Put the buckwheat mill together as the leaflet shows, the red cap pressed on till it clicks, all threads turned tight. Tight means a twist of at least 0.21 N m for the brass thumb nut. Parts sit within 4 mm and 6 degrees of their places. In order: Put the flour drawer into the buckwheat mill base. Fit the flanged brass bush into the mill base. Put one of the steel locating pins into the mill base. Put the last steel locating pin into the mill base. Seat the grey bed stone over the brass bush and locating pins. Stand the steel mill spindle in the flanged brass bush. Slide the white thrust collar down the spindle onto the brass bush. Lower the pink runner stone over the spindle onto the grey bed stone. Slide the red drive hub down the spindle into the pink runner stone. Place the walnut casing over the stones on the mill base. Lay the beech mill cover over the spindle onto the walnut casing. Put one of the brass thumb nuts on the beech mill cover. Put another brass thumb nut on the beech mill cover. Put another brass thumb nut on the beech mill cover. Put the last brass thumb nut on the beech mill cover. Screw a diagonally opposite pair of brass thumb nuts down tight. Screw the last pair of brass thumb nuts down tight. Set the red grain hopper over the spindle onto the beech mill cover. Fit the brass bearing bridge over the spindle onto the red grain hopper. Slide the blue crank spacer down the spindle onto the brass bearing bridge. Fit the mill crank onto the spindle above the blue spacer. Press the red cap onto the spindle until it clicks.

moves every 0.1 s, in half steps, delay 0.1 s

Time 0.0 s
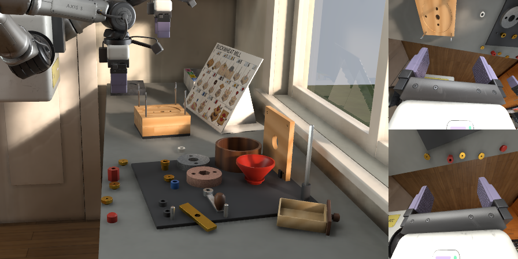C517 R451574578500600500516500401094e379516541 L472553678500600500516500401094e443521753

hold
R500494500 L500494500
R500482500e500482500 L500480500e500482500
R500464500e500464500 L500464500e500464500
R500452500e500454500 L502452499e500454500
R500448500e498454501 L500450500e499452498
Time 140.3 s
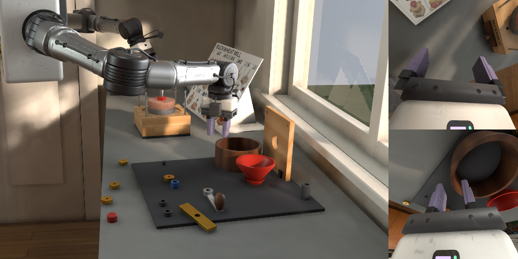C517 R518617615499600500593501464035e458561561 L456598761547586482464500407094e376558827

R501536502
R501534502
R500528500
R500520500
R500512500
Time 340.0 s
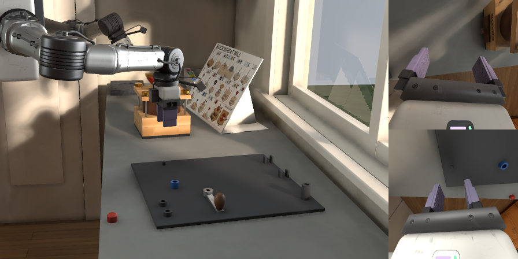C517 R481608599501600500538500407045e422549544 L439593756549587495491499400094e365570819

R520544406500498500500
R519544404500498500500
R519544409
R517544416498498501500
R516540427
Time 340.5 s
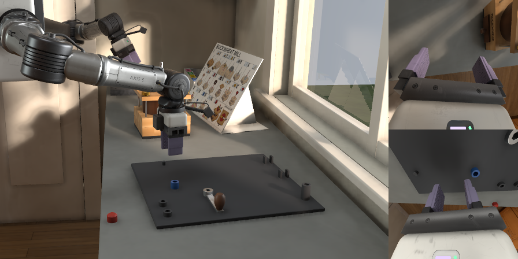C517 R486620575500600500540500408045e416550540 L439593756549587495491499400094e365570819

R513536440500498500500
R508530455
R505524472
R502518486
hold
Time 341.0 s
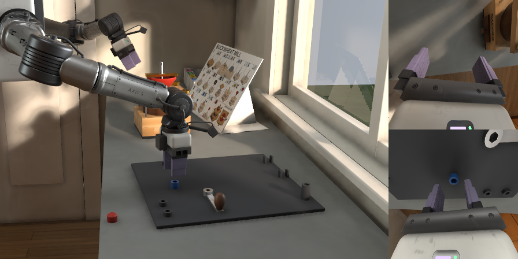C517 R488627565500600501541500409045e416550540 L439593756549587495491499400094e365570819

hold
hold
R503512501
R503526503498500501500
R502534504
R501534502
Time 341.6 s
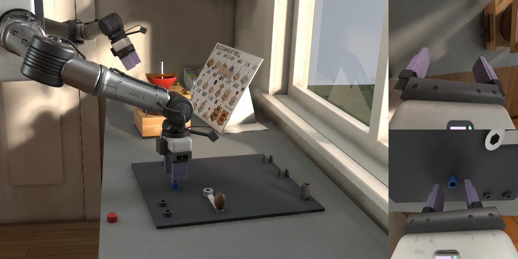C517 R489631565500600500541500409045e418552542 L439593756549587495491499400094e365570819

R499528498
R499520498
R500510500
hold
hold
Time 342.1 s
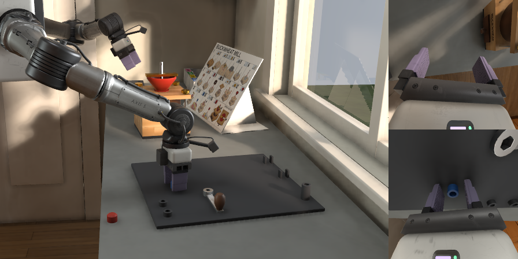C517 R489637565500600500541500409045e420553542 L439593756549587495491499400094e365570819

R500500500500500500460
R500500500500500500460
R500500500500500500460
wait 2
R500500500500500500463
hold
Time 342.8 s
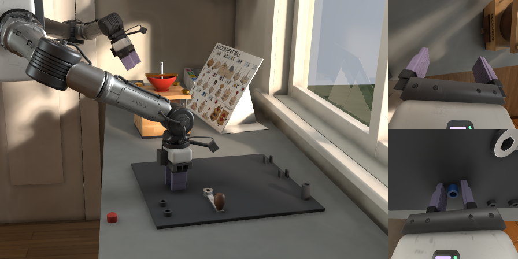C517 R489637565500600500541500409023e420553542 L439593756549587495491499400094e365570819

hold
hold
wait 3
R501480502
R499462507
R496450530
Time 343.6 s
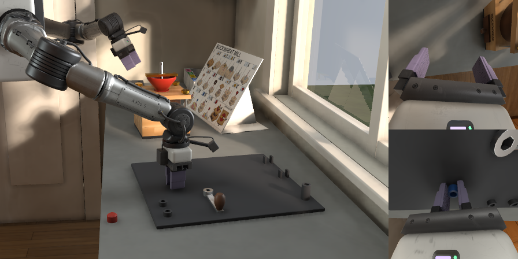C517 R489634565500600500541500409020e418552542 L439593756549587495491499400094e365570819

R490448557
R488446582500502500500
R487448593
R487448600500504500500
R487448600
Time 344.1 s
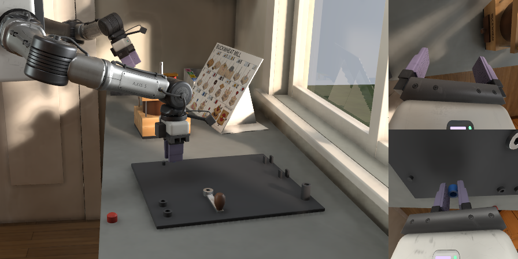C517 R486620583500600499539499408020e420551542 L439593756549587495491499400094e365570819

R485450600501502502500
R485450600501502502500
R485452600e546498530
R485452600503504501500e551492536
R486452602e554494542
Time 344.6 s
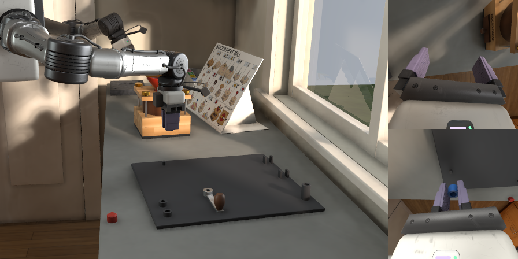C517 R482607610500600499537499407020e431551549 L439593756549587495491499400094e365570819

R485452600500502500500
R485452600500502500500
R486450602500502500500
R485450600500504500500
R485450600
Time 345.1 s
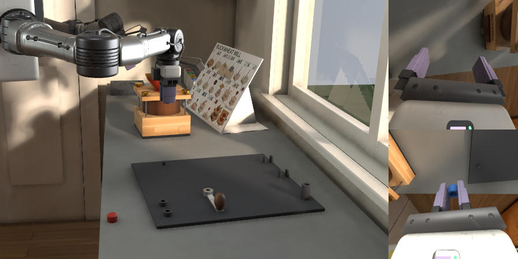C517 R479594637500600499534499406020e446549564 L439593756549587495491499400094e365570819

R485452600501502502500e558480577
R485452600501502502500e552474584
R485450600500504500500
R485452600
R486452602500502500500
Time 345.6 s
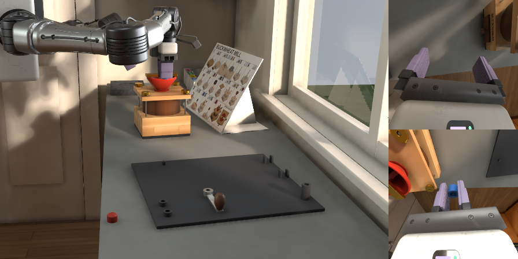C517 R475580663500600499531499405020e460544586 L440593756549587495491499400094e365570819

R486456602500502500500
R485462600500502500500
R486472596502502499500e519474592
R488486582502502499500
R492500565
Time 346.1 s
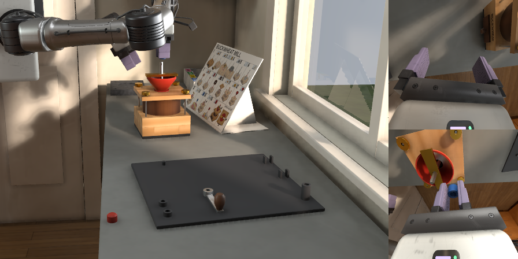C517 R471570690500600499530499405020e467537611 L440593756549587495491499400094e365570819

R494516540500502500500
R495522519
R498516505
R501506502
hold
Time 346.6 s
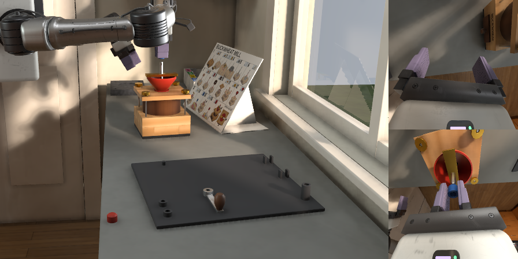C517 R470574697500600499529499404020e467539617 L439593756549587495491499400094e365570819

R500500500
hold
R499504498
R501510497502500499500
R501512497
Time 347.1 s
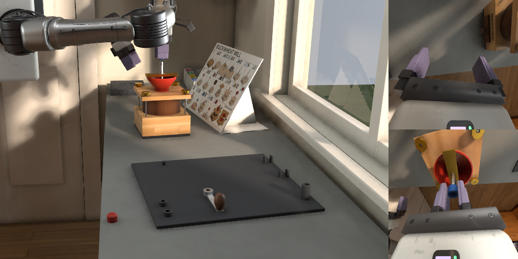C517 R470575697500600500529500404020e467540616 L440593756549587495491499400094e365570819

R499510498
R500510500
R500512500
R500520500
R500528500
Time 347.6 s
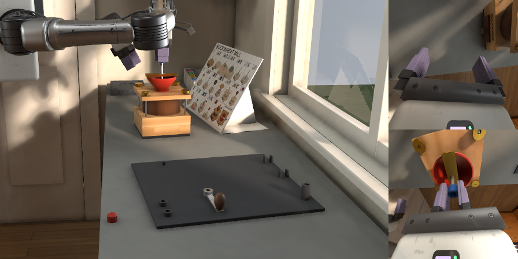C517 R470578697500600500529500404020e468542616 L440593756549587495491499400094e365570819

R500536500
R500536500
R500532500
R500522500
R500512500
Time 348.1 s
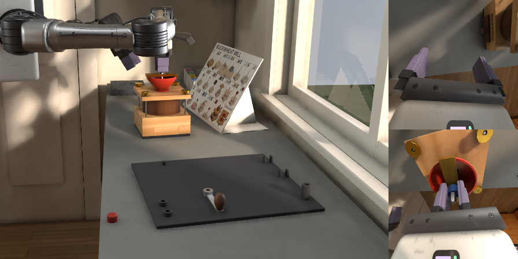C517 R470587697500600500529500404020e468546615 L439593756549587495491499400094e365570819

hold
hold
R500502500500500500512
hold
hold
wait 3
